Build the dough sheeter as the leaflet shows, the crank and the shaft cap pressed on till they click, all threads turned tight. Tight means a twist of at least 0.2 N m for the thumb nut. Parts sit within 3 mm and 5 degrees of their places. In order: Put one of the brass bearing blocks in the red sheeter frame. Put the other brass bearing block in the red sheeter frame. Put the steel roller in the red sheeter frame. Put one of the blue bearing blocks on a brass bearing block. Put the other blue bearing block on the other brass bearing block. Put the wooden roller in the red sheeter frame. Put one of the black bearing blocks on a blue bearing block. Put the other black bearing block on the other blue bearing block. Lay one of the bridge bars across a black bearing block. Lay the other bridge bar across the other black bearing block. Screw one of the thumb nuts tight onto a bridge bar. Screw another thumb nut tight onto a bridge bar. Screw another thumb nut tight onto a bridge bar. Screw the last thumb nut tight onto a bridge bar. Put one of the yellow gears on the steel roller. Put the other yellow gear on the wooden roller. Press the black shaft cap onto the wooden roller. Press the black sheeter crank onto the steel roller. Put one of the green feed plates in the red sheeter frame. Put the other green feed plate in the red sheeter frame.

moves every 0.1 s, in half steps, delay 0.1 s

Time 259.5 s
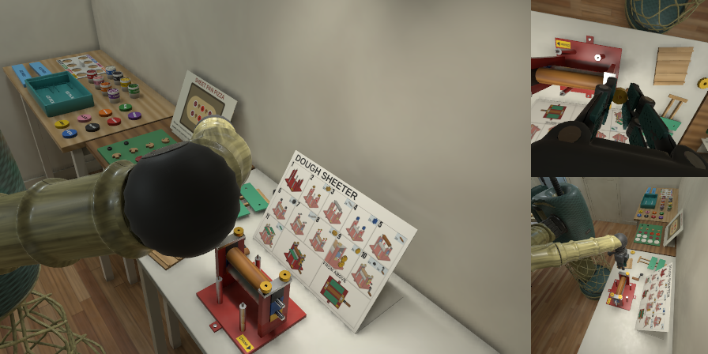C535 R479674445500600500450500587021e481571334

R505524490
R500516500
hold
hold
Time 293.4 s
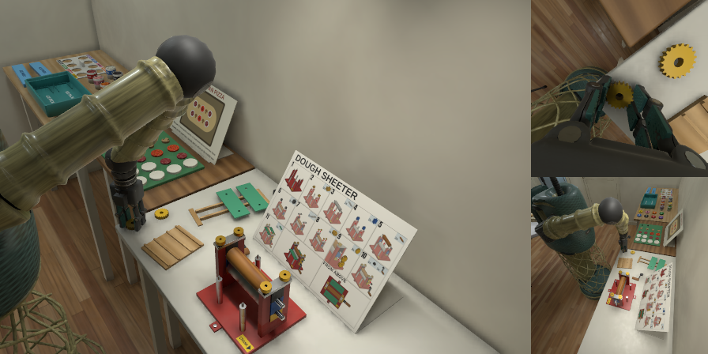C535 R406724502500600500596500473038e465578446

R523434443502506504500e526446421
R530440419504512508500e542452392
R533452408505520516500e549464372
R535464402507532524500e537452366
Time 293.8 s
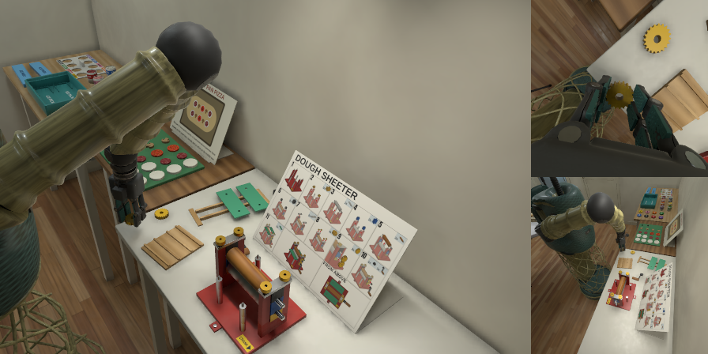C535 R410712491497600502595503469038e470568430

R537470400506540530500e517440371
R535472402504546534500e513448365
R535474406504548536500e520472349
R537478412502544534500e529502337
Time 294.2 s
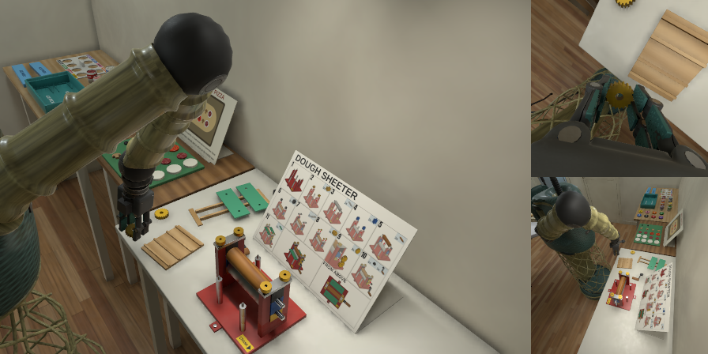C535 R418705470478597511580524445038e476557401

R536480416502542532500e531522329
R532480420500540532500e523534327
R534482424498538532500e511540328
R536484426498536530500e497544336
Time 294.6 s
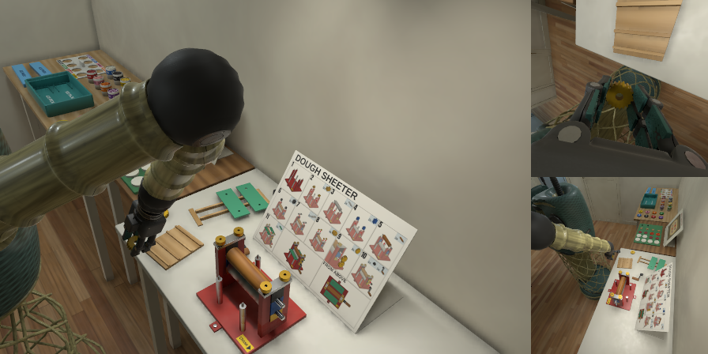C535 R425700452460589523551542425038e481559365

R542484426498536532500e485542335
R546486422498536534500e472540342
R552488421498538536500e462538352
R562490419496540538500e453534365
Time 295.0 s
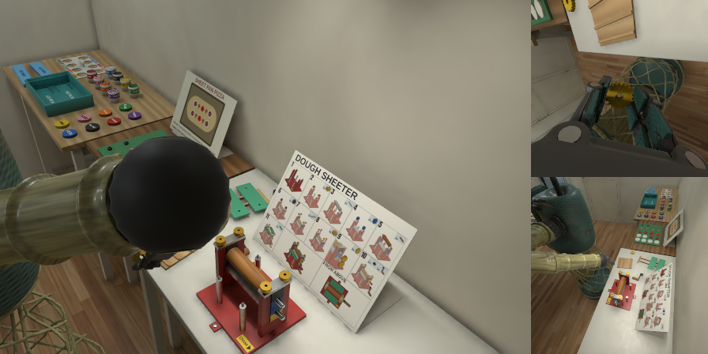C535 R434696435448578536517550415038e478569329

R572492420496540540500e449546371
R578494422498538542500
R582498424498536542500
R588504429498534542500
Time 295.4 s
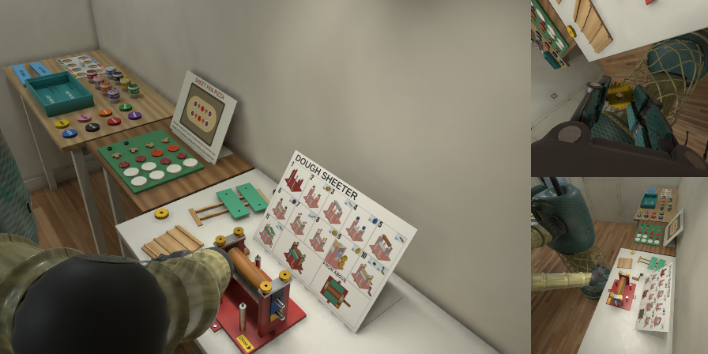C535 R448694418441562552477549416038e467579299

R592506435500530544500
R593508439502528544500e482564455
R597512441502524542500e495558474
R599514445502522542500
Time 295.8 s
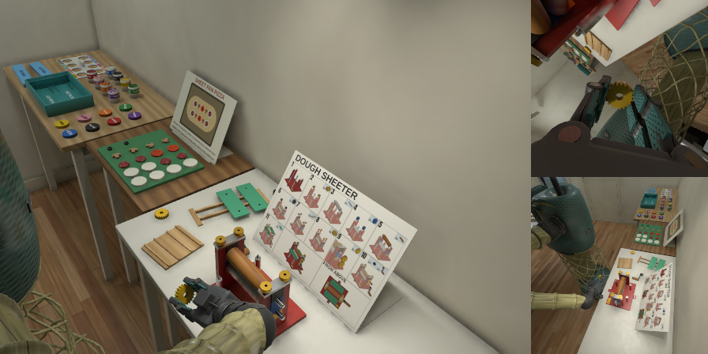C535 R467695403438541566444536425038e460593285

R603516451504518544500
R602518457506516544500
R604520461506512542500
R604522463504508538500
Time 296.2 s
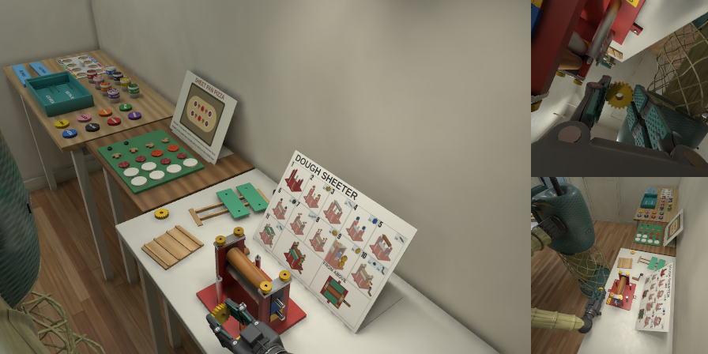C535 R491699391438516577424515436038e468604289

R604524465504504530500
R606526470503502522500
R603526479501500514500
R601528489
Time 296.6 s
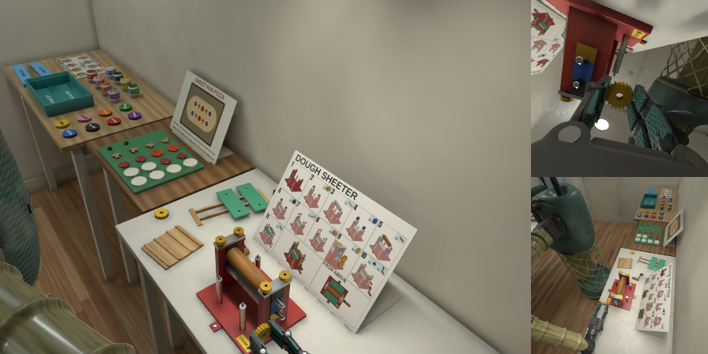C535 R511703383439502579421502439038e476611300

R580526508
R550522533
R515516553
R482508569e509504519
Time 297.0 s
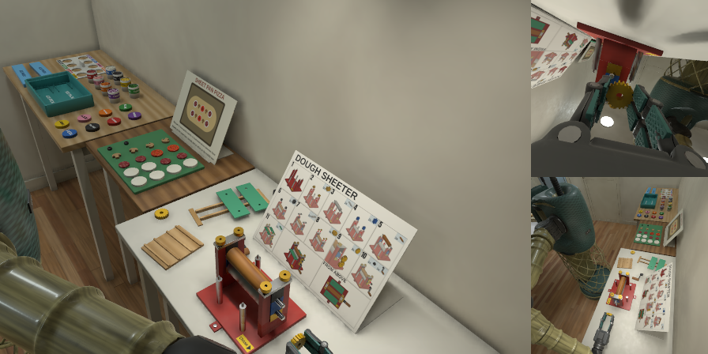C535 R528708384439500579421500439038e485620313

R469504564e505496510
R472500545
R483500525
R491500512
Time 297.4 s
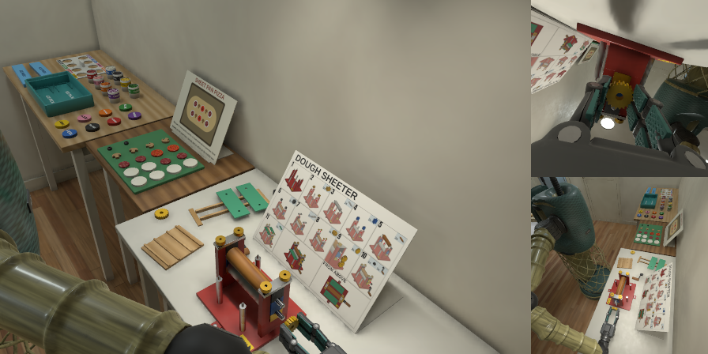C535 R523710396439500579421500439038e487619317

hold
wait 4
R498498502
hold
hold
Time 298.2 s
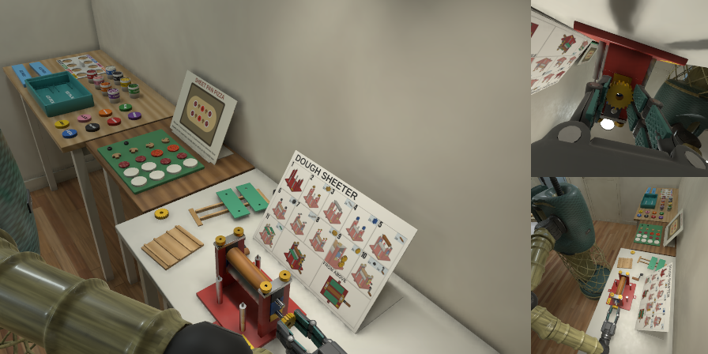C535 R522710397439500579421500439038e487619317

hold
R498498504
R496498506
R492498508502500498500
R491498510
R491498510
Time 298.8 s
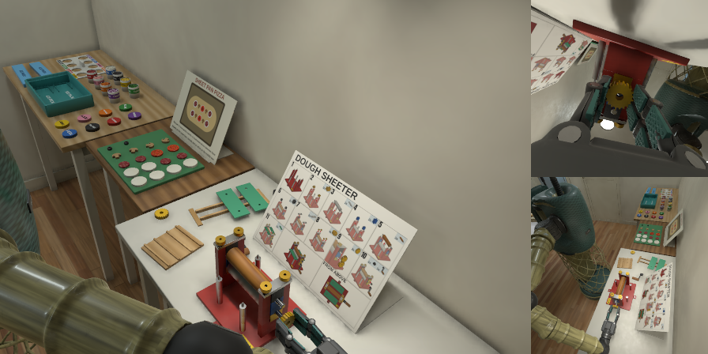C535 R521710398439500579421501439038e487619317

R491500512
R491498512
R489498511
R491498510
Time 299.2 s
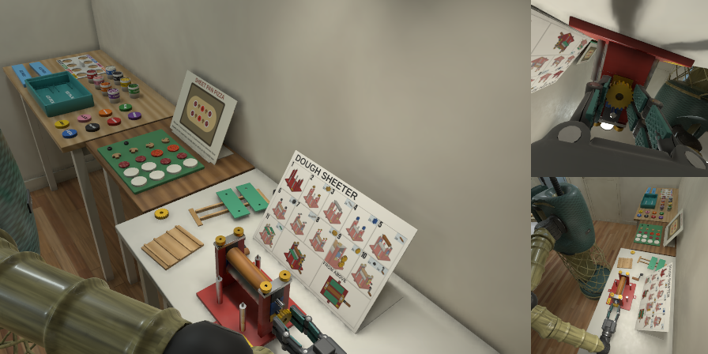C535 R520710400439500579421501439038e487618317

R491498510
R491498510
R491498512
R491498512
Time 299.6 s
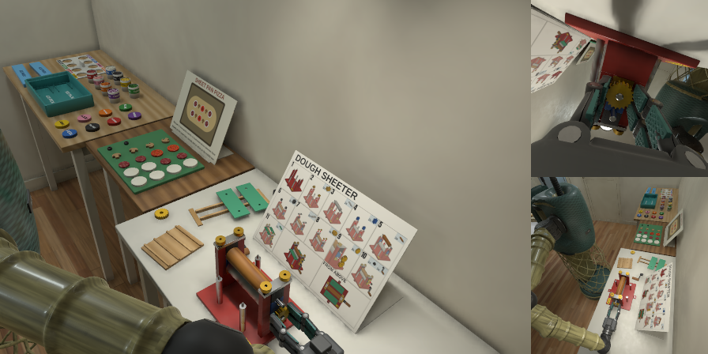C535 R519710402439500579421501439038e487618317

R491498510
R494498508
hold
hold
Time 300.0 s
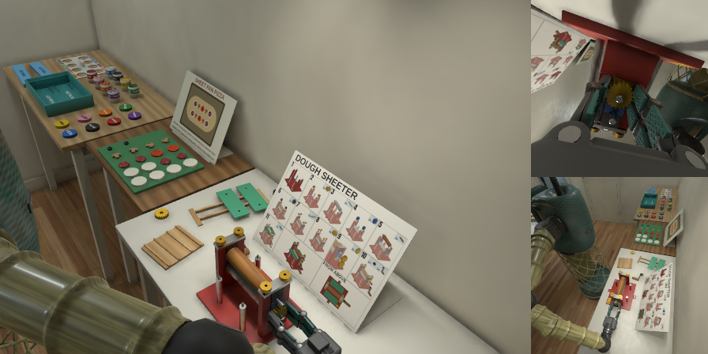C535 R518710403439500579421501439038e487617317

R494498506500500500515
R496498504
R498498502
R502500494
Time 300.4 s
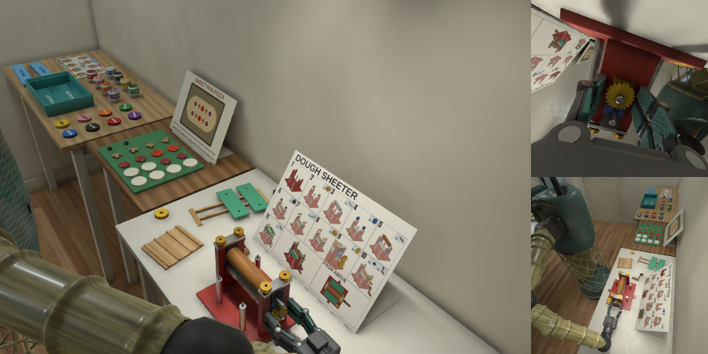C535 R517709404439500579421501439054e487617317

R509502486
R517500477
R536498454
R550496431
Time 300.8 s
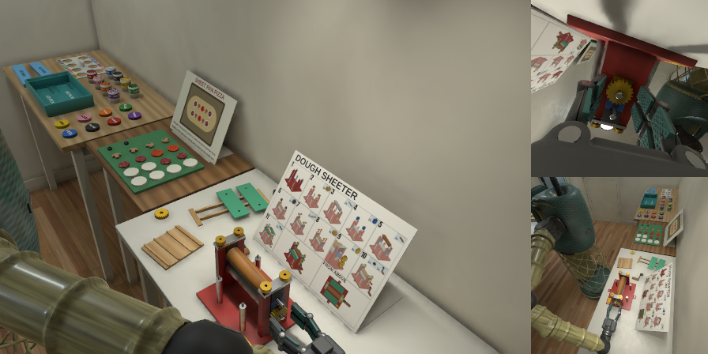C535 R520710400439500579421501439054e487618317

R552494417
R544490416
R522486431
R495478450
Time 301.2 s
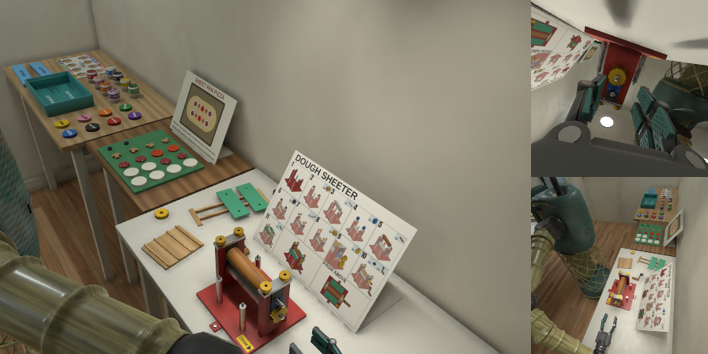C535 R531708382439500579421501439054e486621315

R457472478500500498500
R428468502500498494500
R411466523503498482500e452454427
R404468537506498470503
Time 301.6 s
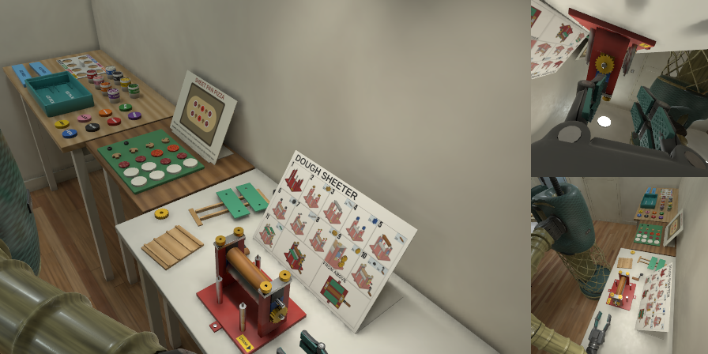C535 R520703379439502579421504439054e480615305

R402472545508496456500
R403474549509494446500
R405476553509490438500
R407478555509486436500
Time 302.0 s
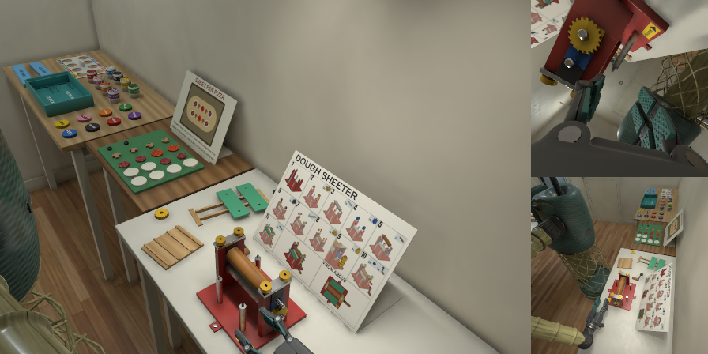C535 R500697388440518578429533438057e468607289

R409480559511482435500
R413482563511480437503e460494462
R414486568509478438500
R416488570507474438504
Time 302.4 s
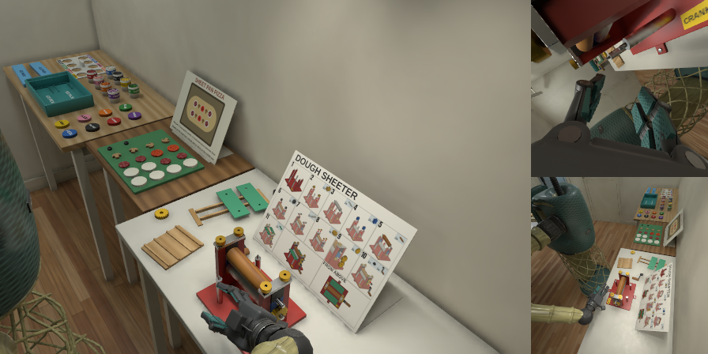C535 R481694401443539572461564434059e457603279

R420490574507470438500
R424492580507468440500
R428496582505466442500
R431500585505464444503e553424593
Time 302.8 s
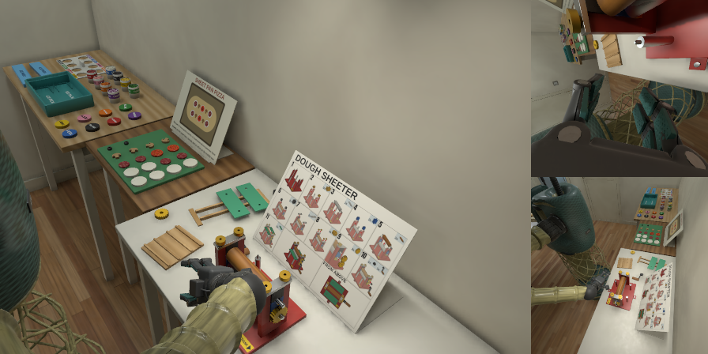C535 R464692417450560563507575435061e459595283

R437502587503460448500e559430605
R441504587501460450500e560442617
R447508587501458452500e559448629
R451510588500458456503e554448645
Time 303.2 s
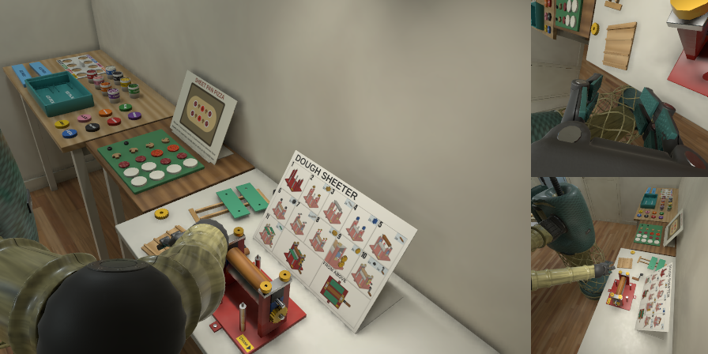C535 R452693435460576550553564444064e471581305

R455512592498456458500e552452661
R459512594496452460500e543460669
R463516598494450460500e539480670
R465520600492448462500e537508664
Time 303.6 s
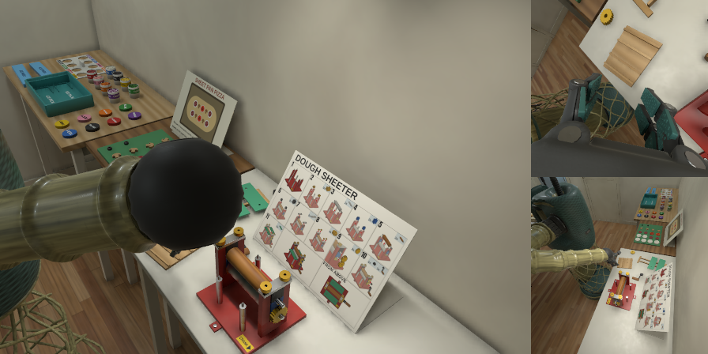C535 R443696454470588536585542468067e482570338

R469520598492448466500e532526650
R473520593492450470503e514514653
R475518591489450471500e493494662
R473518595487448471500e479488669
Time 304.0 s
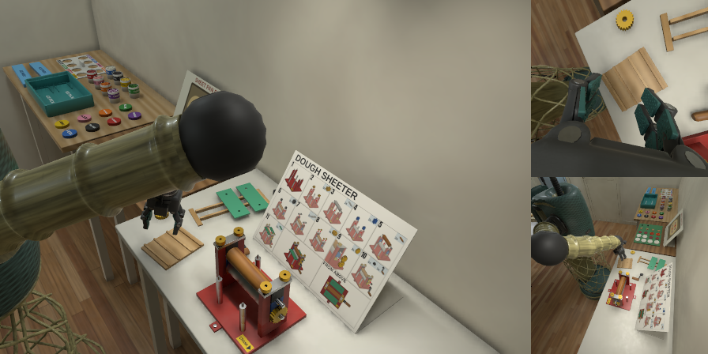C535 R437700475483596520598517501070e488573372

R471520597485448475500e469494667
R471522597485452479500e464504658
R473524599487458483500e460516644
R473530599491470487500e463530628
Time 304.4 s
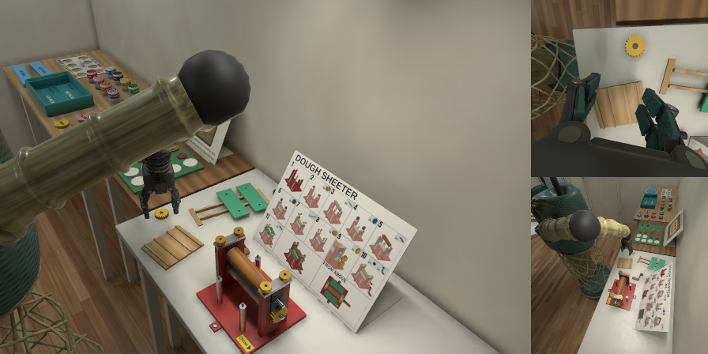C535 R431705496495600505593503537070e482572408

R473538593494480492500e466540610
R478550573496490496500e475546587
R485554549
R495542524
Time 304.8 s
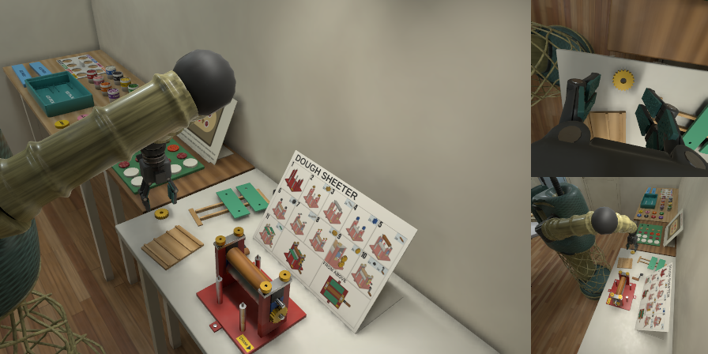C535 R425714514500600499587501549070e475580432

R498528504
R500512498
R500504498
hold
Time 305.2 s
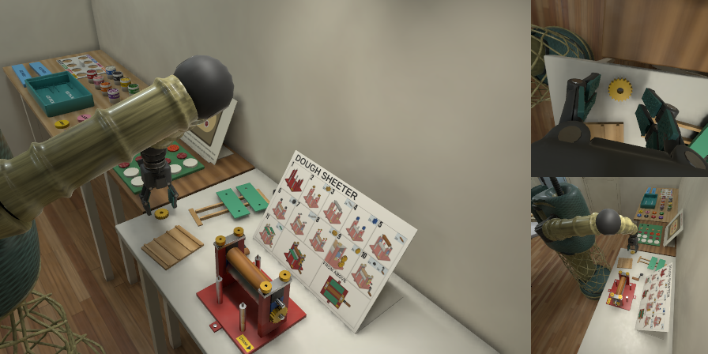C535 R425719515500600499587501548070e474585437

hold
R500500500
hold
hold
R500502498
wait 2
R502514500502500500488
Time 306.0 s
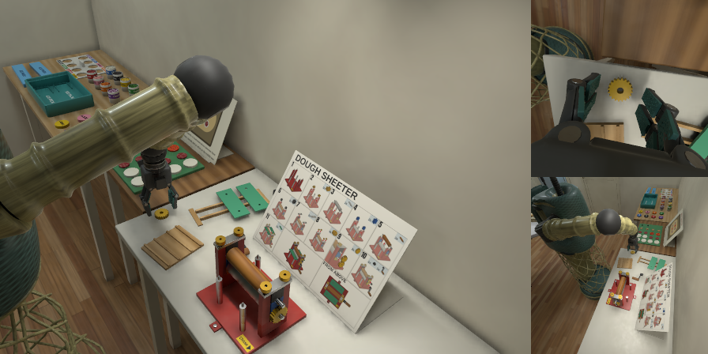C535 R425719515500600500588500548070e474585437

R502528500e504520506
R502530500e504524508
R500524500e502518508
R500512500
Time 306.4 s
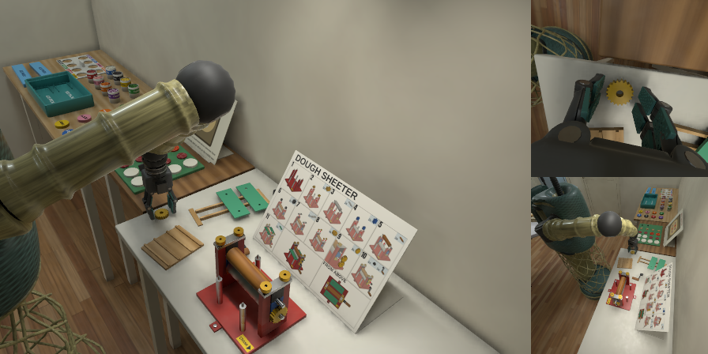C535 R425724515500600500588500548058e474588438

hold
R500500500
R500500500500500500468
hold
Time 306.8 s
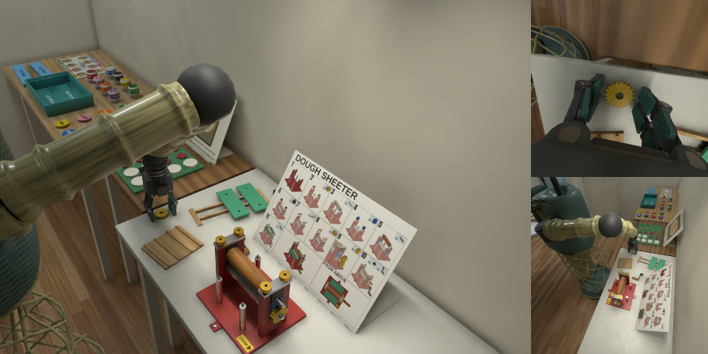C535 R425726515500600500588500548058e474589438

hold
hold
hold
hold
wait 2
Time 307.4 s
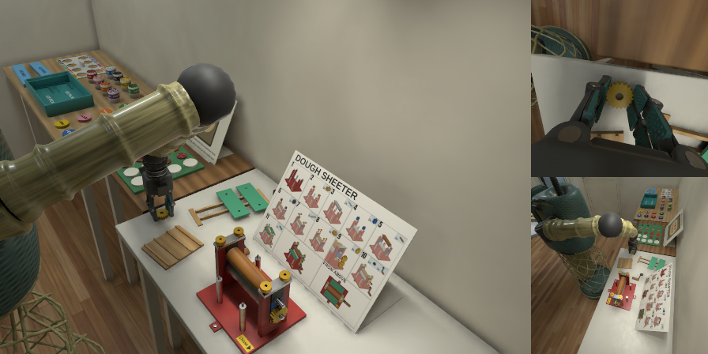C535 R425726515500600500588500548038e474589438

R500484498
R504462494
R517436481500504500500e513458453
R528420463502508502500e522450425
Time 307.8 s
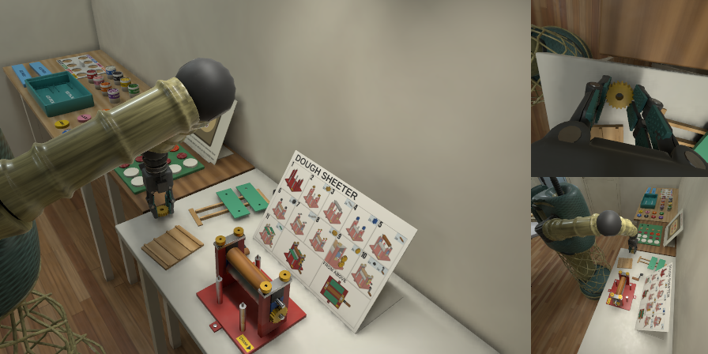C535 R426720514500600501588500548038e474586437

R541416450508516506500e532446396
R545418444509526511500e534452380
R549418442513538517500e537462360
R549420442515548521500e534472348
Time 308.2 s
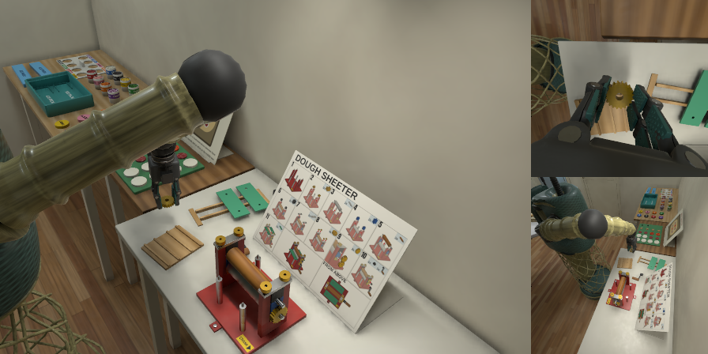C535 R435702504495600507594502534038e480575416

R549420441515552525500e528484339
R547420440513552529500e523494335
R547420442512552531500e515502337
R549420442510552533500e509516336
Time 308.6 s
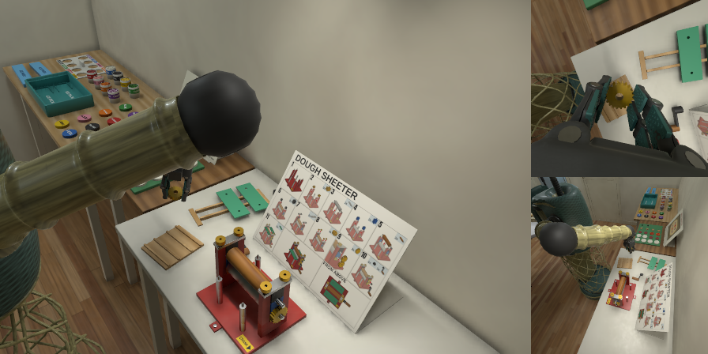C535 R445685491482596523598519498038e486570382

R549420442508552534500e500524340
R549422441508550536500e492532345
R551424441506548538500
R551428439504546540500
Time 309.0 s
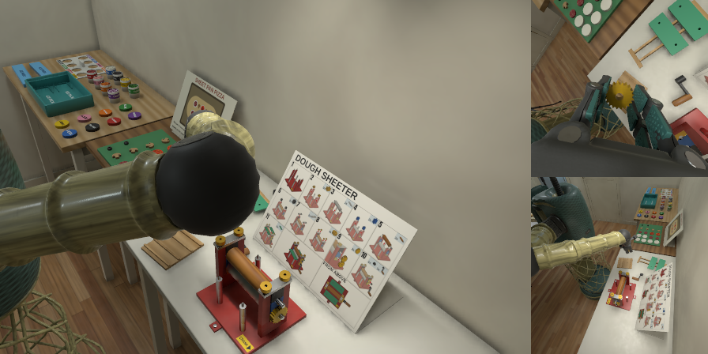C535 R456668478470587539582544464038e486574348

R555434435504544542500
R560438431502544546500e469552372
R562446427499542548500e468558386
R564456423497540550500e465558398
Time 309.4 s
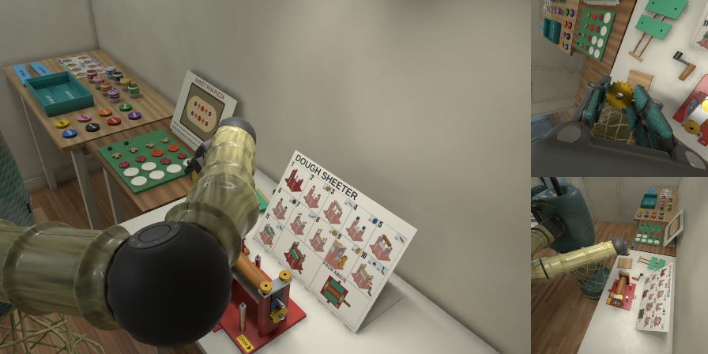C535 R468653463459575553548566443038e480583319

R566466423497536550500e463554408
R566478421497534552500e462552418
R568490417495532554500e466552430
R571504416493530554500e467548438
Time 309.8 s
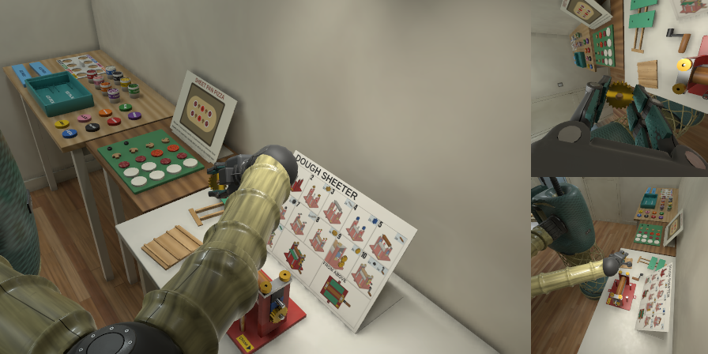C535 R482647446450558564504576435038e472595299

R568518417493528556500e473548450
R566530421491526556500e478546461
R564542425491522558500
R560550427491518558500
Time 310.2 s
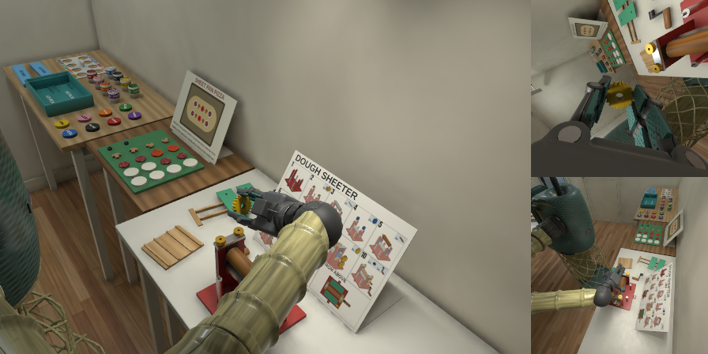C535 R497651428444540573461564434038e466605287

R558558431489516559500
R556562433489514559500
R554568435489512559500
R553572437489508557500e519538517
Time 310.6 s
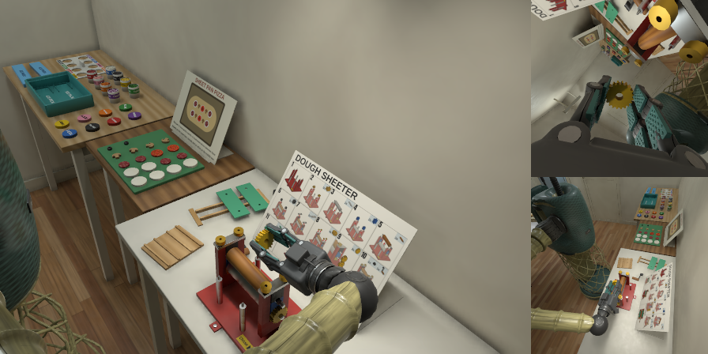C535 R509663412440519577430535437038e465612285

R551574439491504550500e523536523
R549576441494502540500
R547578444495502526500
R543580450495500516500
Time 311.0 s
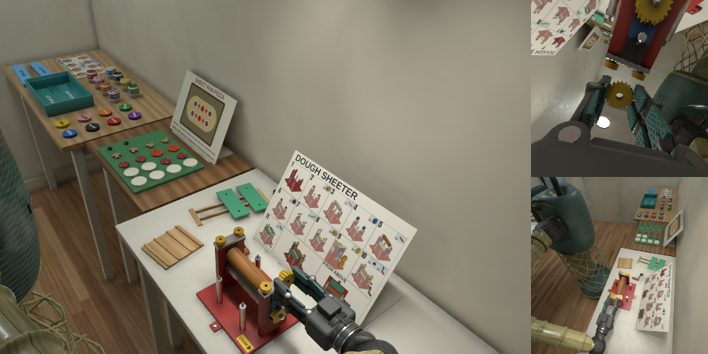C535 R521679398439502579421505439038e470619290

R532580462
R519576479
R496558508
R476536533500500500500
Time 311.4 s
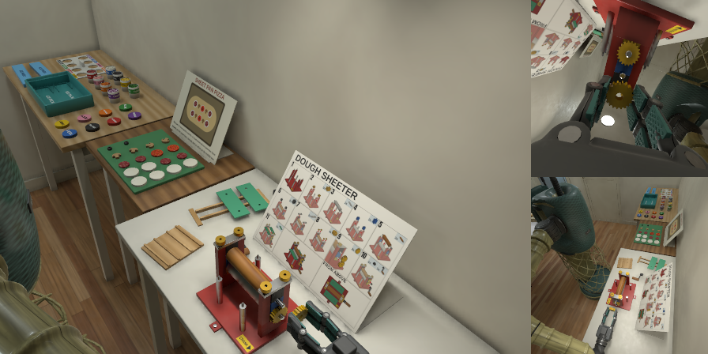C535 R527696390439500579421501439038e475626297

R472516537e500508502
R479504527e496504496
R489498515
hold
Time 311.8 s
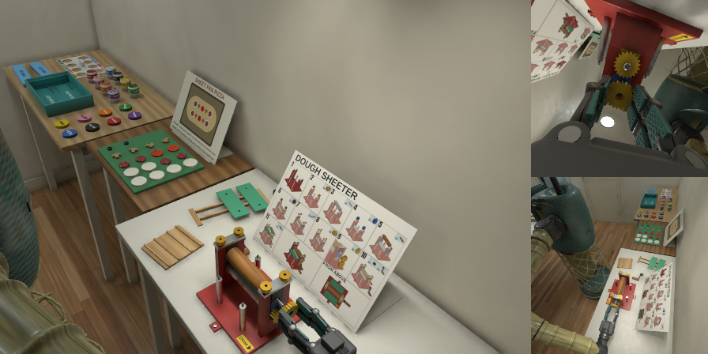C535 R522699397439500579421501439038e476628298

hold
hold
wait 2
R498500502
R498498504
